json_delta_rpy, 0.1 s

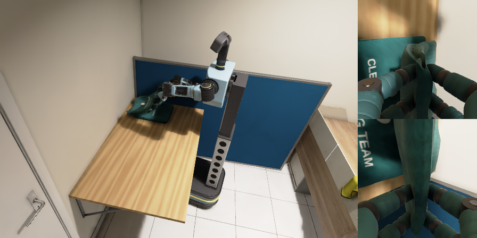R 585 -199 186, 71 4 -70, 69 12 71, 2, tips 18 -6 130, 19 12 131, -19 9 132, -19 -9 130. L 551 -8 185, 68 22 -70, 70 12 71, 2, tips 19 14 129, 19 -4 130, -19 -4 130, -19 16 130. Base. Camera -118 1403 1259, 23 -75 -62, -93 -35 8

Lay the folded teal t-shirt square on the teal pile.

{"right": {"position": {"x": -3.5, "y": -0.3, "z": -3.1}, "grip": 0.00}, "left": {"position": {"x": -3.8, "y": -0.4, "z": -3.0}, "rotation": {"roll": -0.2, "pitch": -0.1, "yaw": -0.1}, "grip": 0.00}}
